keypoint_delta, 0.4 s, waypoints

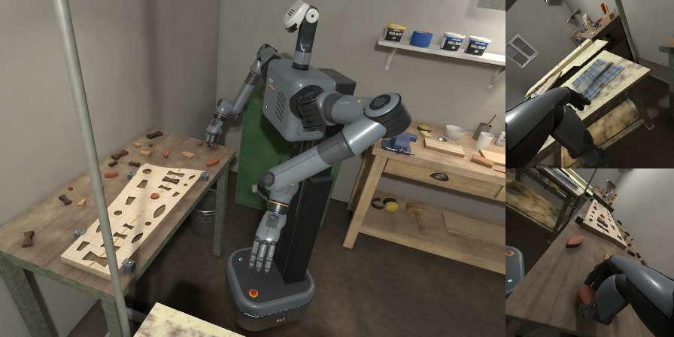R -124 858 1546, 1 100 0, -52 0 -85, 34, tips 16 22 123, 26 72 125, 6 72 124, -13 41 62. L 105 741 682, 0 100 0, 31 0 95, 96, tips 17 13 122, 29 -106 123, 6 -107 125, -18 -107 121. Base. Camera 1725, 6 54 84, 99 -11 0

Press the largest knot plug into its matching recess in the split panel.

R467455462493499488509499514t502510498i500495499m500497499r500501497 L500500500 B500500500
